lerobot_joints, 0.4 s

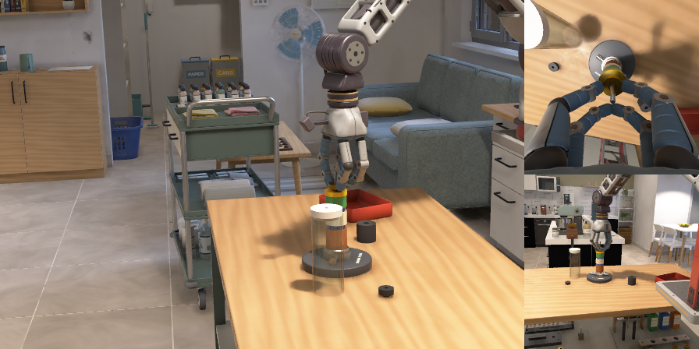R joints -28 47 84 0 50 100, 775 305 174, 0 0 -100, 31 -95 0, 21, tips 18 -17 145, 18 20 146, -18 4 141, -18 -5 141. Torso joints 536. Camera 1113 1885 572, -11 -97 -23, -99 12 -3
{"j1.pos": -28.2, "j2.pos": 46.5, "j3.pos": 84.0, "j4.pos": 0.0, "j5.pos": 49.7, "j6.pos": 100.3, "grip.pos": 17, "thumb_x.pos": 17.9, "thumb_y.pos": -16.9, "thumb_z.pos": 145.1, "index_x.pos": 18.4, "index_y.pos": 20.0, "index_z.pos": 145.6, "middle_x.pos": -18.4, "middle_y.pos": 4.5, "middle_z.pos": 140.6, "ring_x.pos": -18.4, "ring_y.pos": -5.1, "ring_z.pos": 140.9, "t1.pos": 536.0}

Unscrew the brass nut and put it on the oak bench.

{"j1.pos": -26.9, "j2.pos": 47.0, "j3.pos": 82.8, "j4.pos": -0.2, "j5.pos": 50.4, "j6.pos": 43.2, "grip.pos": 4, "thumb_x.pos": 19.0, "thumb_y.pos": 9.1, "thumb_z.pos": 132.1, "index_x.pos": 18.4, "index_y.pos": -20.0, "index_z.pos": 123.6, "middle_x.pos": -18.4, "middle_y.pos": -17.4, "middle_z.pos": 126.8, "ring_x.pos": -18.4, "ring_y.pos": 17.9, "ring_z.pos": 126.8, "t1.pos": 536.0}
